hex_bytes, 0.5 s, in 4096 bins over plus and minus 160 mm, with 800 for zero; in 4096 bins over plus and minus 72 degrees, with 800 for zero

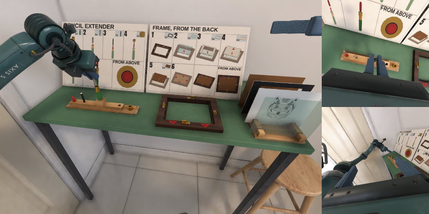R 207 46 261, -97 7 24, 25 18 95, 110. L -241 245 497, 8 81 59, 99 0 -14, 9. Base. Camera 388, 0 61 79, 100 0 0

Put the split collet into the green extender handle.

8008008008008008000007C37FF859800800800FED800800800
